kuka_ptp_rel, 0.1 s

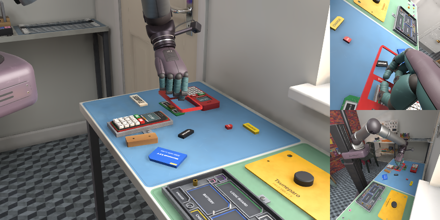R joints 40 73 53 84 102 -91 -18, 513 -166 66, 1 0 -100, -61 -79 0, 0, tips 17 35 106, 19 55 108, 7 45 63, -10 43 56, -22 42 51. Torso joints 746. Base. Camera -260 -647 450, 76 51 -41, 56 -83 0

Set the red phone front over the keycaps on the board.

PTP_REL {A1 0.14, A2 0.63, A3 0.43, A4 -1.32, A5 3.73, A6 -1.11, A7 5.32}
